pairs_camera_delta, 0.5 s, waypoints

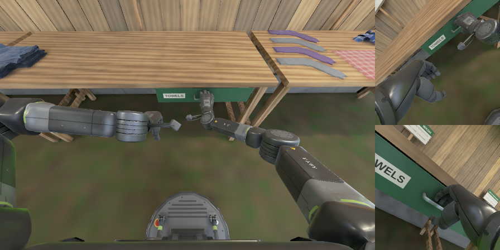R 93 -162 799, -1 -23 97, 0 -97 -23, 40, tips 14 18 123, 22 75 125, 3 72 125, -13 72 122, -27 73 109. L -121 26 524, 0 56 83, 1 83 -56, 46, tips 15 -16 125, 21 -77 125, 4 -77 125, -12 -78 122, -28 -80 109. Base. Head 0 47. Camera 1263, 0 -56 -83

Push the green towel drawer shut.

R: position x=+0 y=+0 z=-18 rotation rx=-0.1 ry=+0.0 rz=-0.1 grip=+2 thumb thumb_x=+1 thumb_y=+3 thumb_z=+1 index index_x=-1 index_y=-2 index_z=+0 middle middle_x=+5 middle_y=+9 middle_z=+1 ring ring_x=+0 ring_y=+0 ring_z=+0 little little_x=+0 little_y=+0 little_z=+0 | L: position x=+0 y=+0 z=+0 grip=-1 thumb thumb_x=+0 thumb_y=+0 thumb_z=+0 index index_x=+0 index_y=-1 index_z=+0 middle middle_x=+0 middle_y=+0 middle_z=-1 little little_x=+0 little_y=+0 little_z=+0 | base forward=+0 left=+0 turn_left=+0.0 | head pan=+0.1 tilt=+0.0
